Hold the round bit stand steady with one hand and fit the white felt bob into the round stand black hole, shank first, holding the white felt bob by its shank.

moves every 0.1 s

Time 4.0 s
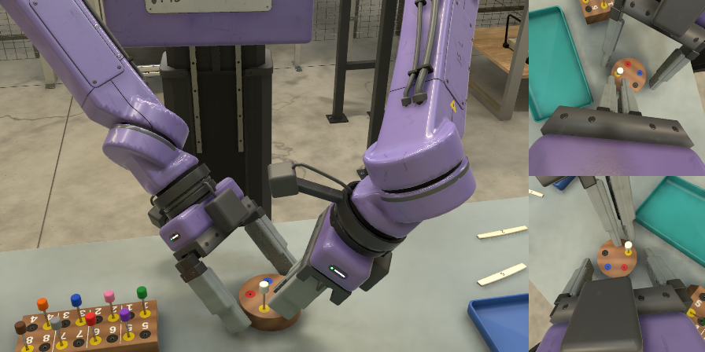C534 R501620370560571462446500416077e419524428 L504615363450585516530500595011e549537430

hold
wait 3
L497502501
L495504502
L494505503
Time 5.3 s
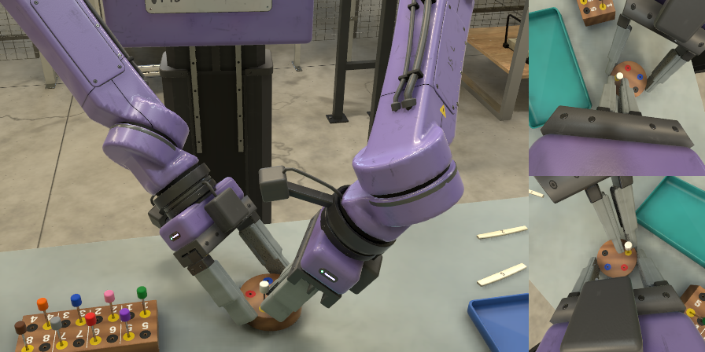C534 R501620370560570462446500416069e419523428 L502616363450585516530500595011e548538430

hold
hold
hold
L500500500500500500495
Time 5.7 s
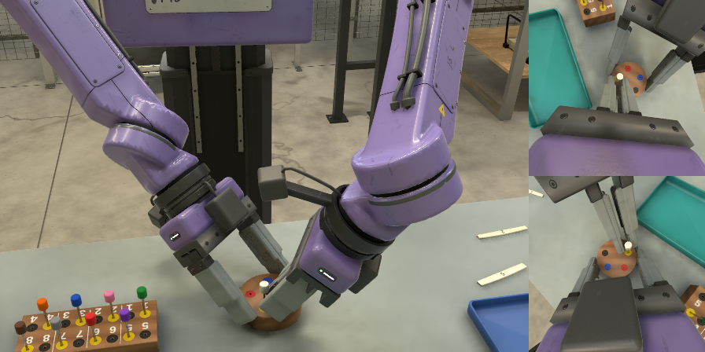C534 R501620370560570462446500416069e419523428 L502616363450585516530500595007e548538430

hold
hold
hold
L500497500
L500494500
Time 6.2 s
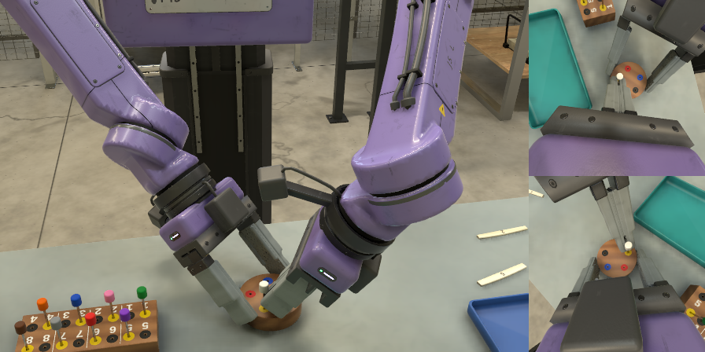C534 R501620370560570462446500416069e419523428 L502616363450585516531500595002e548538430

L500490500
L500488500
L500488501
L501490502
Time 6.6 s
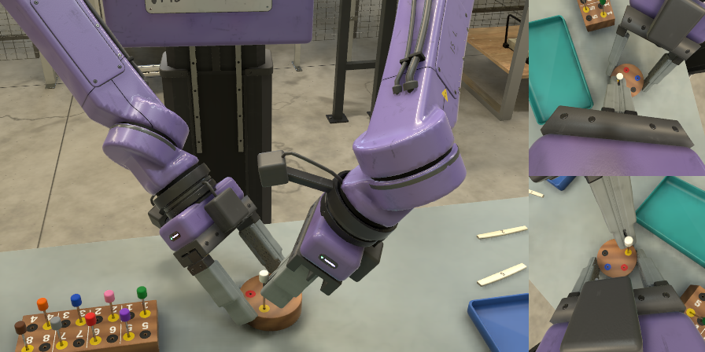C534 R501620370560570462446500416069e419523428 L502612364450585516530500595002e549535430

L505492506
L509494510
L513497516
L515500518
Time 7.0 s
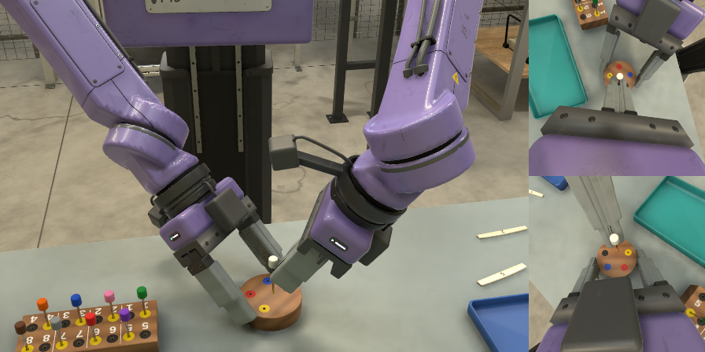C534 R501620370560570462446500416069e419524428 L505610367450585516530500595002e552530432

L514503516e520489508
L510505512
L505505507
L502505503
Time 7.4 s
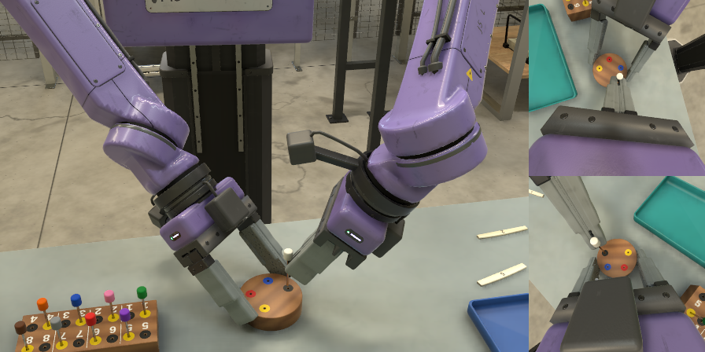C534 R501620370560570462446500416069e419523428 L508612371450585516530500595002e558527434

hold
hold
hold
L500501500
hold
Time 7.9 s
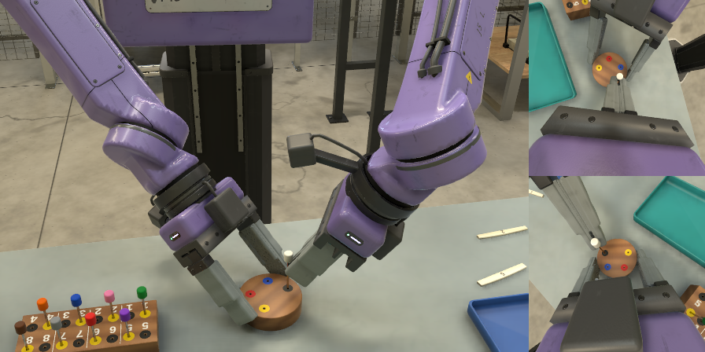C534 R501620370560570462446500416069e419523428 L508612371450585516531500595002e558528434

L500502500
L500502500
hold
hold
hold
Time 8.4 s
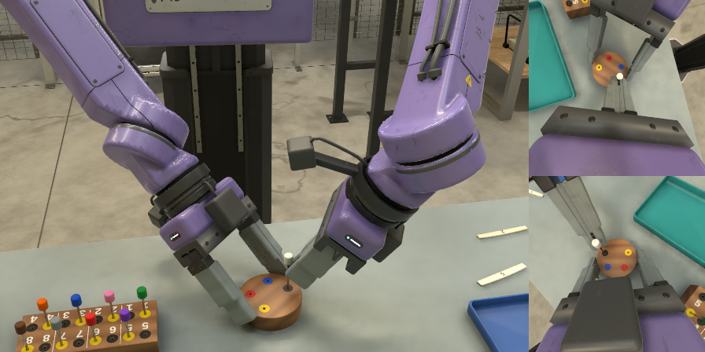C534 R501620370560570462446500416069e419523428 L509613371450585516530500595002e558528434

L500502500
L500504500
L500507500
L500507500
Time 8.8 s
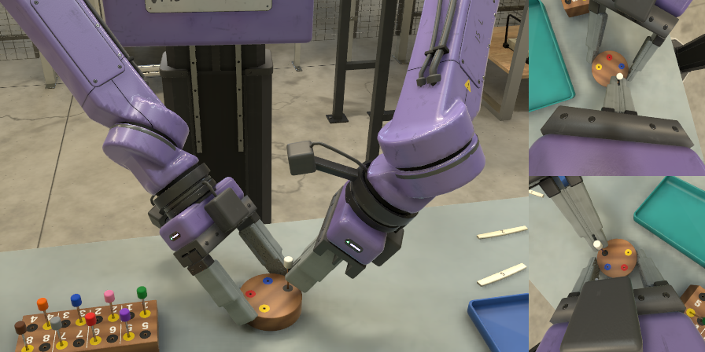C534 R501620370560570462446500416069e419523428 L509614371450585516530500595002e558529434

L500506500
L500504500
hold
hold
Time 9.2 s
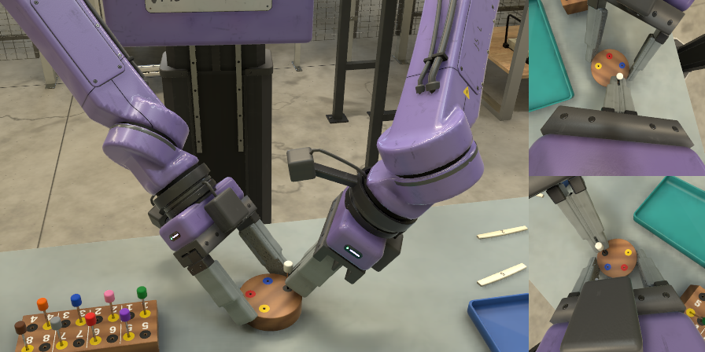C534 R501620370560570462446500416069e419523428 L509616371450585516530500595002e557530433

hold
L500501501
L500502501
hold
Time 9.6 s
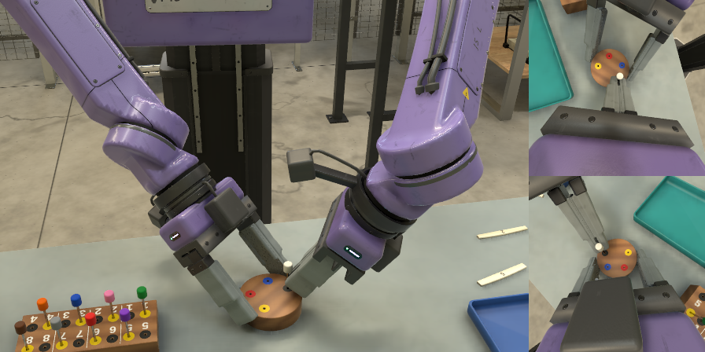C534 R501620370560570462446500416069e419523428 L508616371450585516530500595002e557530433

hold
hold
L500500500500500500506
hold
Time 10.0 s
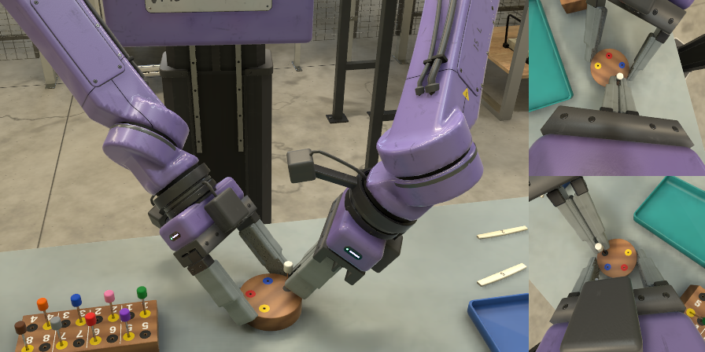C534 R501620370560570462446500416069e419523428 L509616371450585516530500595005e557530433

R500500500500500500525
L502498500
L505496499
L509493498
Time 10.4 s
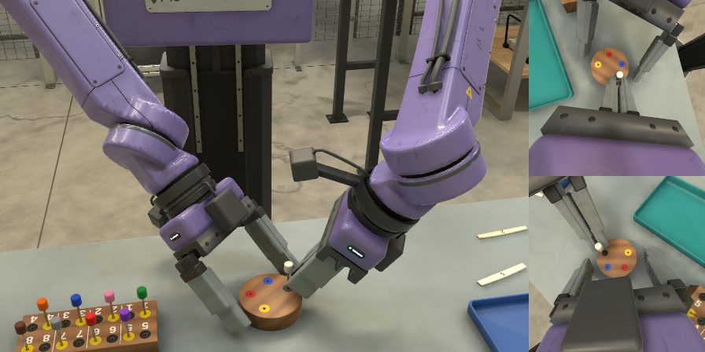C534 R501620370560570462446500416094e419523428 L509616371450585516530500595007e558530433

R499499500 L513490496
R498492501 L518485494
R495483503 L522479493
R491471506 L525475493
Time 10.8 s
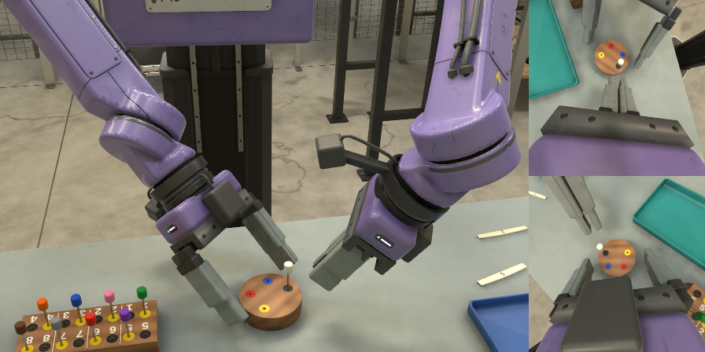C534 R500617370560570462446500416094e418522429 L516610369450585516530500595007e560529434

R486462509 L525473493
R482459512 L523473494
R480460513 L520475494
R481467512 L516479495
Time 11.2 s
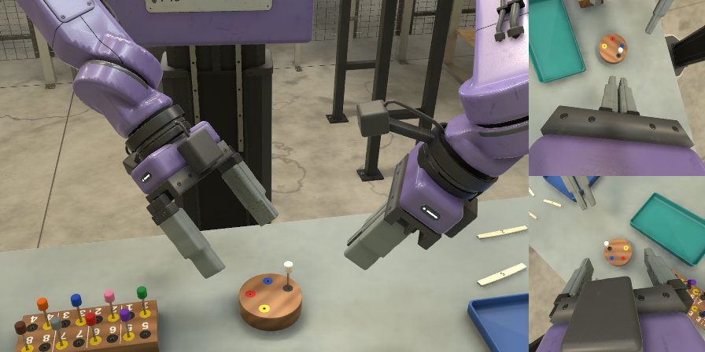C534 R494604374560570461446499416094e412511434 L523602367450585516530500595007e563526436

R484474510 L512484496
R490486507 L507490498
R495494503
R499499501
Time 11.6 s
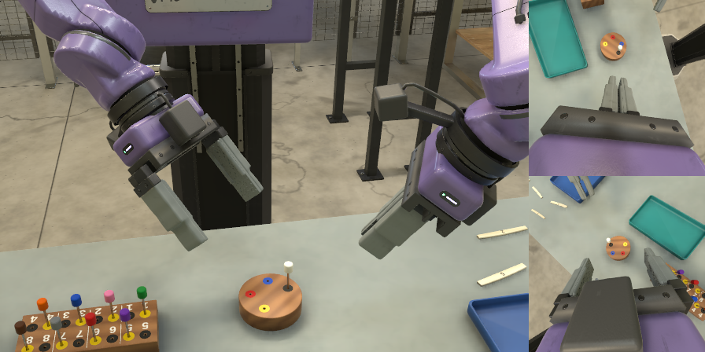C534 R490598377560570461446500416094e407506438 L526598366450585516530500595007e563526436

hold
hold
L500500500
hold
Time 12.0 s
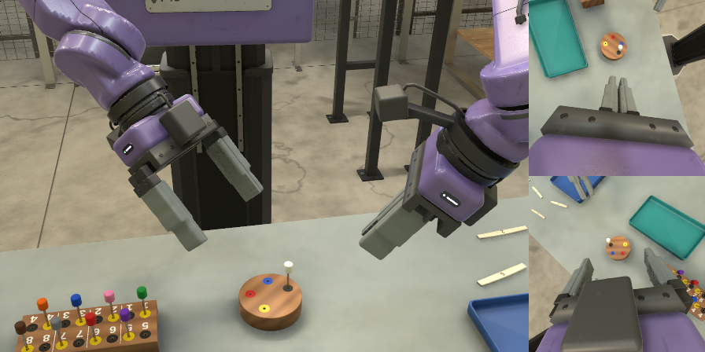C534 R490598377560570462446500416094e406506438 L526598366450585516530500595007e563526436

hold
hold
hold
hold
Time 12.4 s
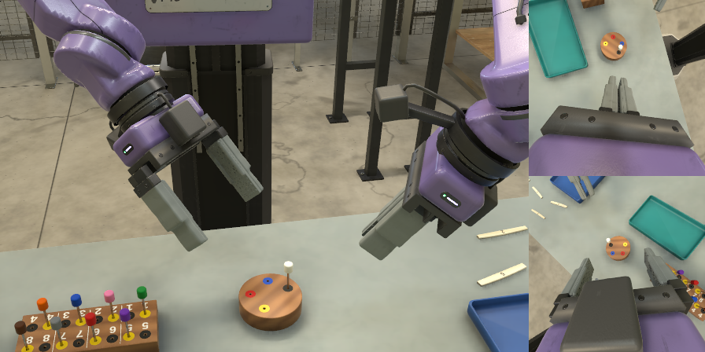C534 R490598376560570462446500416094e406506438 L526598366450585516530500595007e563526436

done
